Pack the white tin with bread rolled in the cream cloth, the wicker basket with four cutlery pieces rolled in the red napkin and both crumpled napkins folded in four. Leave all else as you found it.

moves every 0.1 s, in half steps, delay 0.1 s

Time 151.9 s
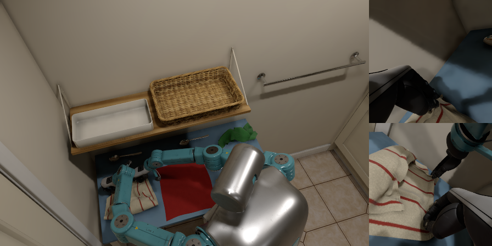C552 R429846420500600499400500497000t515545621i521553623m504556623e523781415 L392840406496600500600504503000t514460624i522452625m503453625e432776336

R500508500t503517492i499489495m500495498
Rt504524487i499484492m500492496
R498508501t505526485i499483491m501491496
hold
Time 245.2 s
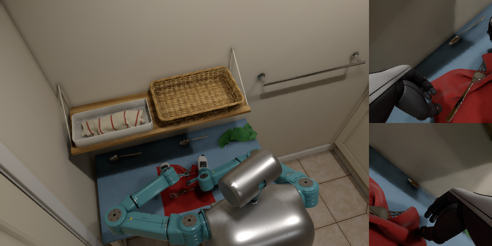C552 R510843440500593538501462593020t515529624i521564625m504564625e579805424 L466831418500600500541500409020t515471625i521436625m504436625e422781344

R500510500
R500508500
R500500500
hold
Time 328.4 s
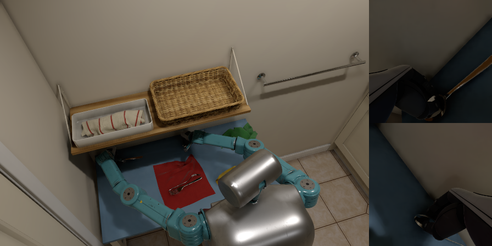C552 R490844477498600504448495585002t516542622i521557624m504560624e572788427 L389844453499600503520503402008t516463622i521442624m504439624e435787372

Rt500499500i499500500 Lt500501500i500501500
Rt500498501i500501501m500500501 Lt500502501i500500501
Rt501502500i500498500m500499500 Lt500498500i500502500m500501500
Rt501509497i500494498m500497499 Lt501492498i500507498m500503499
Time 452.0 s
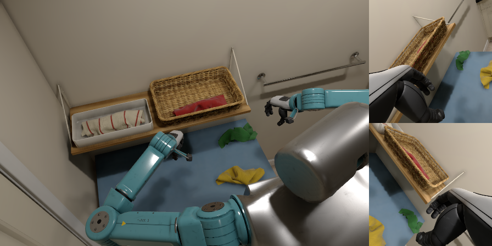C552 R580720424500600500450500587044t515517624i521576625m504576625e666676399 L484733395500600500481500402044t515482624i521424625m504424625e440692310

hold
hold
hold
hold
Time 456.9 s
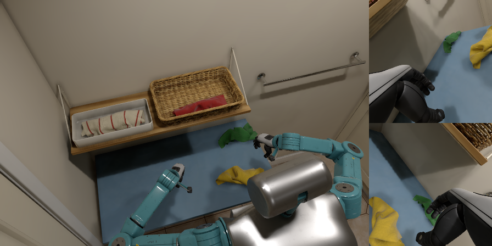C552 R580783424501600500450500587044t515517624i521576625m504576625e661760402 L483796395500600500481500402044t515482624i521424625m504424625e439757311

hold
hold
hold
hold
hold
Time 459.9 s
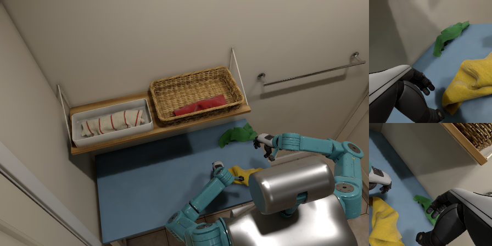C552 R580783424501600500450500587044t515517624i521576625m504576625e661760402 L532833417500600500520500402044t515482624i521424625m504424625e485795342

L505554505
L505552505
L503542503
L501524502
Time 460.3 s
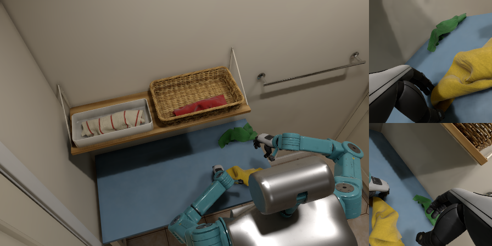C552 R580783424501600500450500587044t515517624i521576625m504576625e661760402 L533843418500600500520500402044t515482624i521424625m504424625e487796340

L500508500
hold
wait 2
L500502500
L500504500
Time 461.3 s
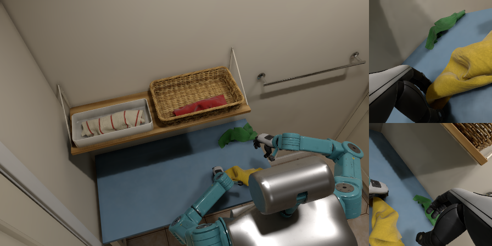C552 R580783424501600500450500587044t515517624i521576625m504576625e661760402 L533845418500600500520500402044t515482624i521424625m504424625e487797340

L500506500
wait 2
Lt501500500
Lt501499500i500501500m500501500
Lt501486498i499508499m500504499
L501506498t503473494i499517497m500509498
Lt504464488i499523494m500512497
Lt503473490i500519494m500512497
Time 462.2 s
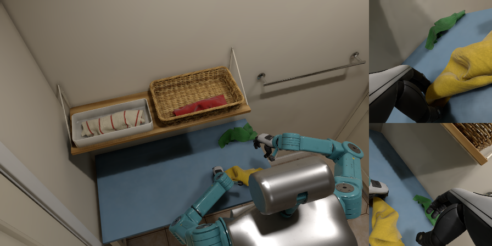C552 R580783424501600500450500587044t515517624i521576625m504576625e661760402 L533846418500600500520500402016t516464621i520436623m504430624e488797340

L500502500t498518506i501490503m500497502
L500502500t498519507i501491503m500495503
L500506500t498522507i500489504
Lt499509502i500496502m500500501
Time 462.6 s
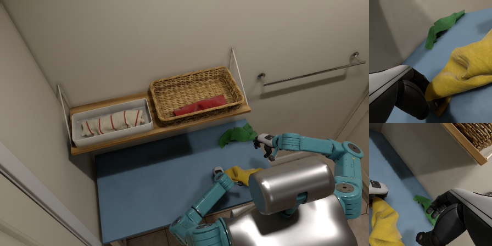C552 R580783424501600500450500587044t515517624i521576625m504576625e661759402 L533845418500600501520501402018t516467623i521435624m504433624e488797340

L499508498t499508502m500501501
Lt500502501i500499500
L499508498t500494499i500503499m500501499
Lt501487497i500508498m500503499
L498506499t502484495i500510497m500504498
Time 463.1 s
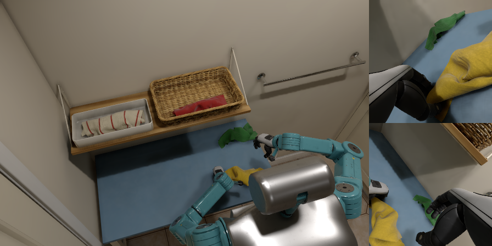C552 R580783424501600500450500587044t515517624i521576625m504576625e661760402 L533845418500600500520500402018t515468624i521436625m504434625e488797340

Lt503479492i499513496m500506498
L498504499t502481492i499512496m500507498
Lt501488495i500509497
L499504498t501491497i500508498m500502500
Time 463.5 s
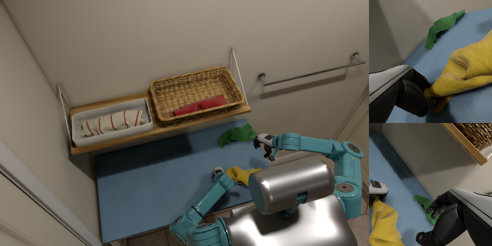C552 R580783424501600500450500587044t515517624i521576625m504576625e661760402 L533846418500600500520500402000t516454620i520443623m504441622e488797340

L498506499t501496499i500505499m500500501
Lt500500501i500503500m500498502
Lt500501501m500499501
Lt500502501i500501500m500499501
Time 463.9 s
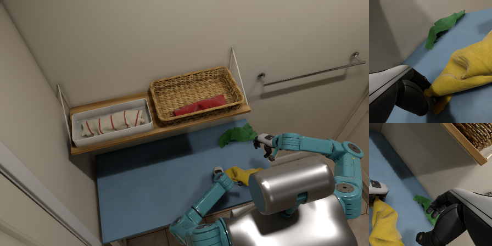C552 R580783424501600500450500587044t515517624i521576625m504576625e661760402 L533846418500600501520501402000t516455621i521444624m504441624e488797340

L501506498t500496499i499504499m500501500
Lt501494498i499504499
Lt502487495i499509497m500504499
Lt503482492i500513495m500506498
Lt504475487i499518492m500508497
Lt504474485i499520490m501507496
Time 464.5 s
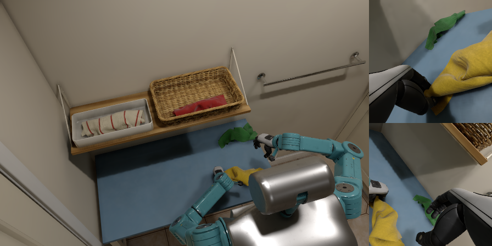C552 R580783424501600500450500587044t515517624i521576625m504576625e661760402 L533845418500600501520501402000t515453621i520444624m504445623e488797340

L499504498t504474485i500521490m501507497
L496506499
L498506499
Lt506474485i500521490
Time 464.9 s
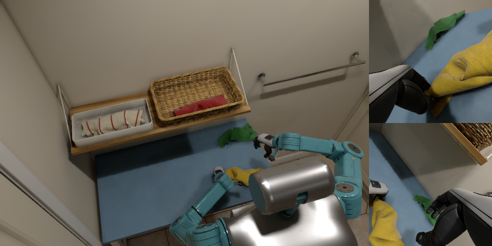C552 R580783424501600500450500587044t515517624i521576625m504576625e661760402 L533846418500600501520501402000t514452621i520445624m504446623e488797340

Lm500507497
hold
Lm501508496
hold
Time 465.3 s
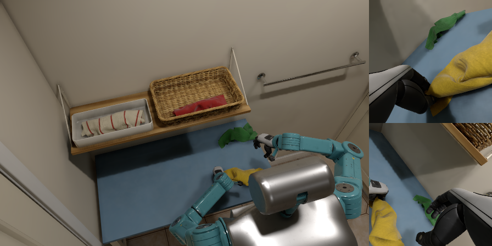C552 R580783424501600500450500587044t515517624i521576625m504576625e661760402 L533845418500600501520501402000t514451620i521445624m504446623e488797340

hold
Lm500508496
hold
Li499522489
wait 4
L500500500
L499498498
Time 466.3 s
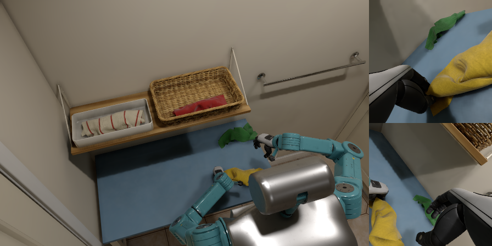C552 R580783424501600500450500587044t515517624i521576625m504576625e661760402 L533845418500600501520501402000t513450620i520445624m504445624e488797340

L498492499
L500486500
L500480500
L500478500
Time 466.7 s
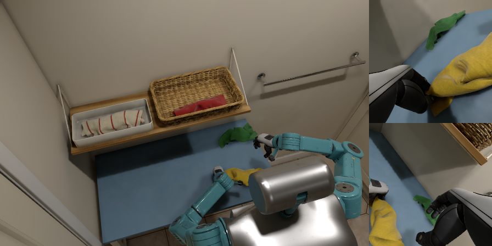C552 R580783424501600500450500587044t515517624i521576625m504576625e661760402 L533843418500600500520500402000t513450620i520445624m504445624e487797340

L500474500
L500466500
L497456497
L494446498
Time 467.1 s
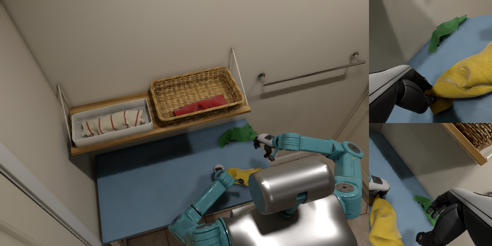C552 R580783424501600500450500587044t515517624i521576625m504576625e661760402 L533837418500600500520500402000t513450620i520445624m504445624e486796341

L494436498
L494428498e490484522
L493426496e489482524
L490424497e491482525
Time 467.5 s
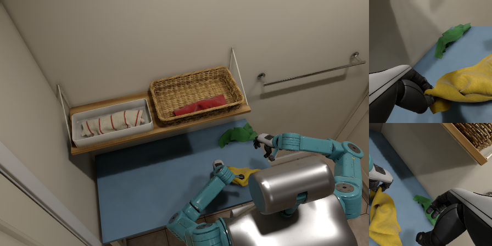C552 R580783424501600500450500587044t515517624i521576625m504576625e661759402 L532823417500600500520500402000t513450620i520445624m504445624e484793345

L490424497e495482526
L491422495e496480528
L489422495e497478532
L488422497
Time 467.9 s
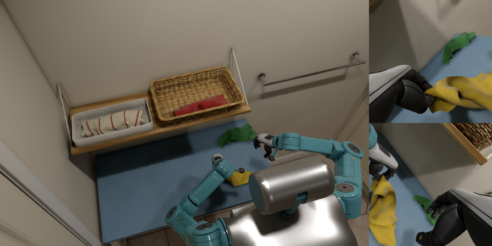C552 R580783424501600500450500587044t515517624i521576625m504576625e661760402 L529807416500600500520500402000t513450620i520445624m504445624e483789350

L487420496
L487418494
L487420494e489456540
L487422496e455422550
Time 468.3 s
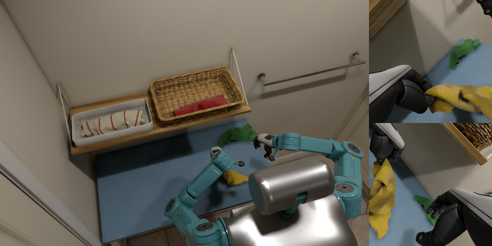C552 R580783424501600500450500587044t515517624i521576625m504576625e661760402 L527790415500600500520500402000t513450620i520445624m504445624e482782358

L485424496e435398548
L481426495e439394539
L483428493498500499500e453404528
L485432494e465414521
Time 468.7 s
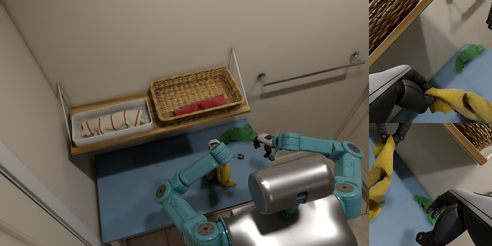C552 R580783424501600500450500587044t515517624i521576625m504576625e661760402 L523774414500600500520500402000t513450620i520445624m504445624e470762366

L487434494e473422515
L485438496e477430508
L485440496e484436506
L487442494e485442502
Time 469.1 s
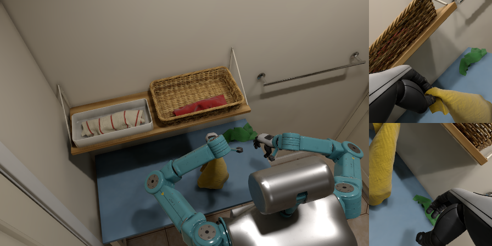C552 R580783424500600500450500587044t515517624i521576625m504576625e661760402 L520760413500600500520500402000t513450620i520445624m504445624e465747369

L487444494e487446501
L487448496e488448499
L487450496e488450497
L488454497e488448492
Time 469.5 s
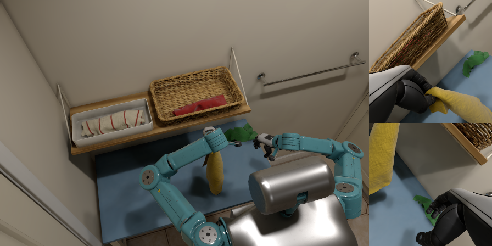C552 R580783424501600500450500587044t515517624i521576625m504576625e661760402 L518749412500600500520500402000t513450620i520445624m504445624e462736368

L492470498e491464493
hold
hold
hold
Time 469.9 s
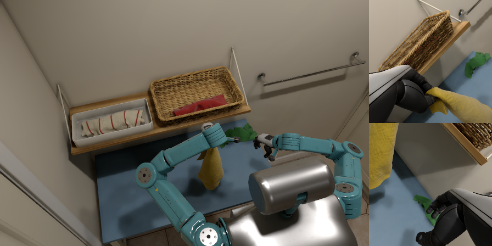C552 R580783424501600500450500587044t515517624i521576625m504576625e661760402 L516744412500600500520500402000t513450620i520445624m504445624e461731367

hold
hold
L500500500
hold
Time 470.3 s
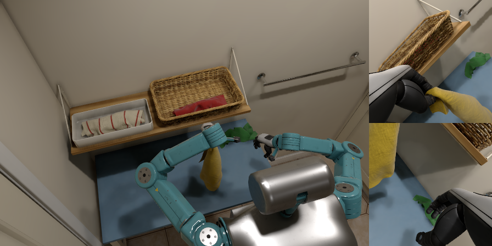C552 R580783424501600500450500587044t515517624i521576625m504576625e661760402 L516744412500600500520500402000t513450620i520445624m504445624e461731367

hold
hold
hold
hold
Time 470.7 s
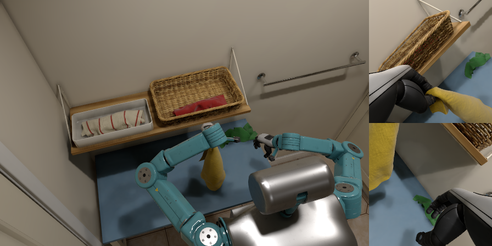C552 R580783424501600500450500587044t515517624i521576625m504576625e661760402 L516744412500600500520500402000t513450620i520445624m504445624e461731367

hold
hold
hold
hold
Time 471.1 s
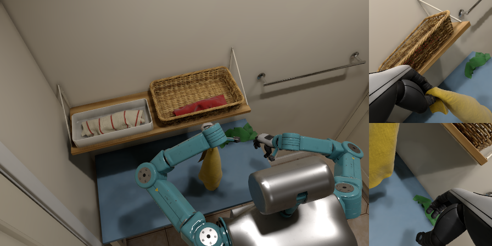C552 R580783424501600500450500587044t515517624i521576625m504576625e661760402 L516744412500600500520500402000t513450620i520445624m504445624e461731367

hold
hold
hold
hold
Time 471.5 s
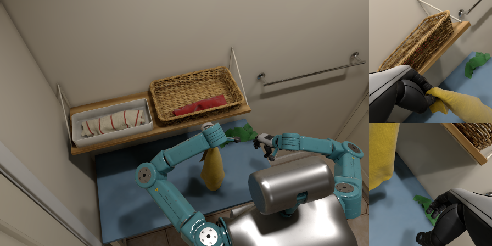C552 R580783424501600500450500587044t515517624i521576625m504576625e661760402 L516744412500600500520500402000t513450620i520445624m504445624e461731367

hold
hold
hold
hold
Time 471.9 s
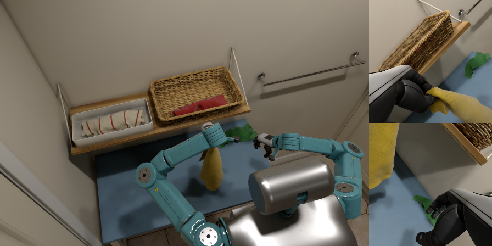C552 R580783424501600500450500587044t515517624i521576625m504576625e661760402 L516744412500600500520500402000t513450620i520445624m504445624e461731367

hold
hold
hold
hold
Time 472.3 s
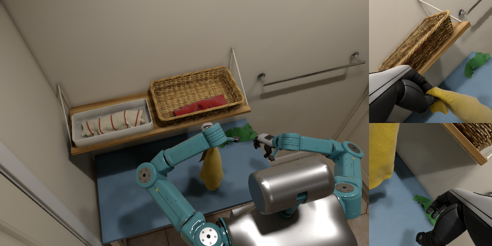C552 R580783424501600500450500587044t515517624i521576625m504576625e661760402 L516744412500600500520500402000t513450620i520445624m504445624e461731367

hold
hold
hold
hold
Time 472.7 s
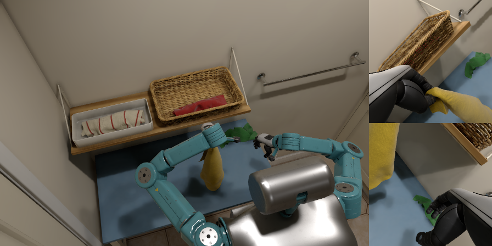C552 R580783424501600500450500587044t515517624i521576625m504576625e661760402 L516744412500600500520500402000t513450620i520445624m504445624e461731367

hold
hold
hold
hold
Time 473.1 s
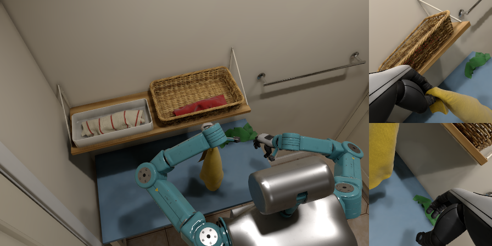C552 R580783424501600500450500587044t515517624i521576625m504576625e661760402 L516744412500600500520500402000t513450620i520445624m504445624e461731367

hold
R500504500498500506500 L499500498499508502500
R499508502495502511500 L495500496499516502500e483492485
R498510501494502513500 L495500495500520500500e473486476
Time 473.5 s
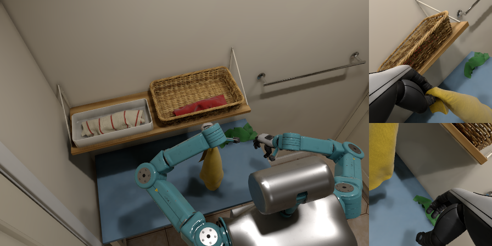C552 R580784424497600498451500587044t515517624i521576625m504576625e663760401 L516744411499600499515500401000t513450620i520445624m504445624e459731366

R498510501494502513500 L495500495501520498500e474484474
R498512501494502515500 L495500495500520500500e474484474
R498512501494502515500 L493500494500522500500
R498512501492502514500 L495502495500522500500
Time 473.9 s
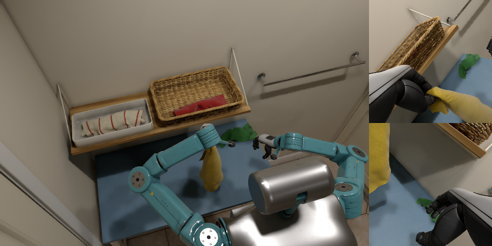C552 R579786424487599494452499588044t515517624i521576625m504576625e666762397 L515744410499600500499500400000t513450620i520445624m504444624e454728361

R498512501491502516500 L493500496501524498500
R498514501493502519500 L493502494498526499500m501510495
R499514502493502519500 L493500494498526499500
R498516501491502518500 L493500494500528500500
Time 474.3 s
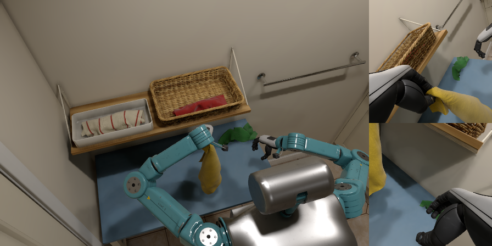C552 R578789424474596489453498588044t515517624i521576625m504576625e671764393 L513744409499600499481499402000t512450620i520446624m504444624e451730358

R498516501491502518500 L493502494500528500500
R496518501492504521500 L492502492500530500500
R498518501492504523500 L492502492500532500500
R498518501490502522500 L492500492501534498500
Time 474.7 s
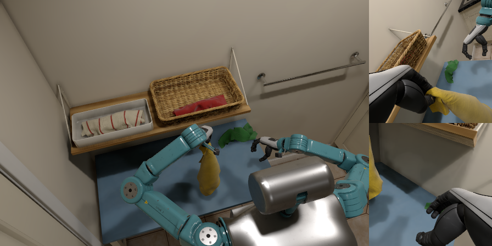C552 R576792424460590483456497590044t515517624i521576625m504576625e675765388 L512744407499600500460499408000t512449620i520446624m504444624e448733354

R497520503490502522500 L492500492500534500500e488506482
R497520503489504524500 L492502492498534499500
R496520501489504524500 L492502492498534499500
R496522501489504524500 L492502492500534500500
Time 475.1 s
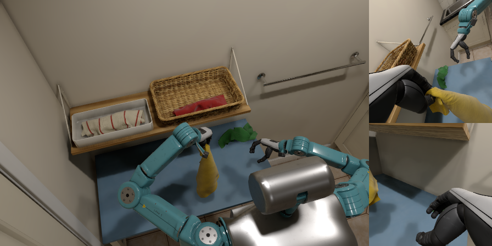C552 R575796424445581477458497591044t515517624i521576625m504576625e678767383 L510745406500600499439499421000t512449620i520446624m504444624e446735351

R495522503490502522500 L491500493500534500500
R496520501490502522500 L492500492500534500500
R496520501489504524500 L492502492500534500500
R496520501490504522500 L492502492500534500500
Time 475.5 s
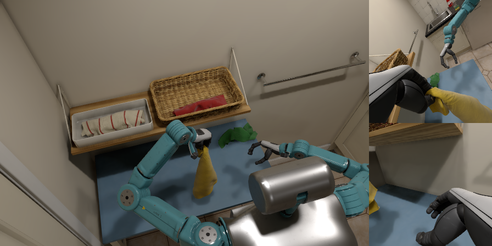C552 R574800425432568473461497592044t515517624i521576625m504576625e679769379 L508745404500600500421500439000t512449620i520446624m504443624e446737350

R496520501490502522500 L494502492500534500500
R496520501490502520500 L493500494498532499500
R498520501490502520500 L493500494498530499500
R496518501490502520500 L494500492500528500500
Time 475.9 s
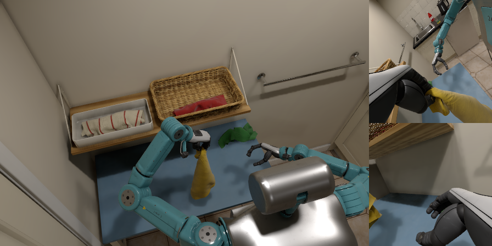C552 R572803425422555470462498593044t515517624i521576625m504576625e679770377 L507745402500600499409500459000t512449620i520446624m504443624e447738351

R496516501493504519500 L494502492499526502500
R496516501493504517500 L493502494499526502500
R496516501491502516500e491522489 L493502494500526500500
R496514501492502514500 L495500495500524500500
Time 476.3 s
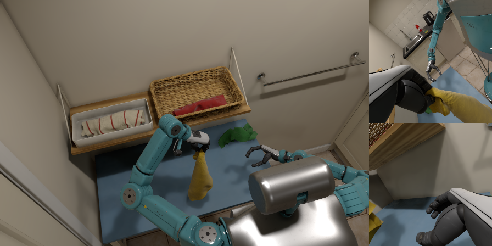C552 R571806425415543468465499593044t515517624i521576625m504576625e678774375 L506745401500600500403499477000t512449620i520446624m504443624e448739353

R496512501494502515500 L495500495500522500500
R498514499494502515500 L495500495500520500500
R498514499494502515500 L495500495500520500500
R496512499494502513500 L495500495500520500500
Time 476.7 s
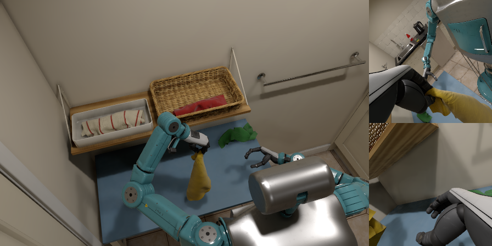C552 R570809425411532468466500594044t515517624i521576625m504576625e673782369 L505745400500600500400500492000t512449620i520447624m504443624e449739354

R498512501495502511500 L495500496500518500500
L497500497498512499500
R500502500499500504500
hold
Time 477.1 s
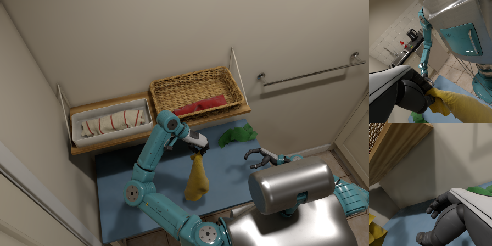C552 R570810425409526468467500594044t515517624i521576625m504576625e671786366 L504745399500600499400500502000t512449620i520447624m504443624e450739356

hold
hold
hold
hold
